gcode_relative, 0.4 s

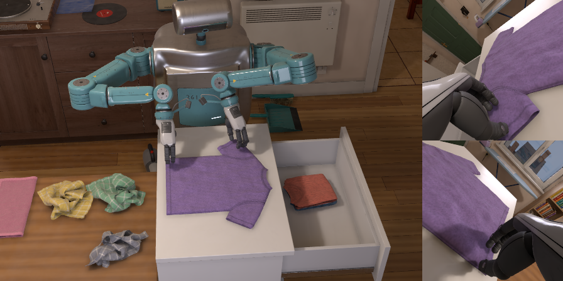R 461 -125 242, 0 0 -100, 100 0 0, 24, tips 15 28 125, 21 67 125, 4 67 126. L 399 107 244, 0 1 -100, -87 -49 0, 35, tips 15 -22 125, 21 -71 125, 4 -71 125. Base. Camera 1986 -29 1600, -76 2 -65, 5 100 -2

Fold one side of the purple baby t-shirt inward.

T1 G91 G1 X0.3 Y-0.1 Z-2.4 A0.0 B0.0 C0.0 S24.8
T2 G91 G1 X-0.7 Y-3.9 Z-3.8 A-0.1 B0.0 C0.1 S34.5
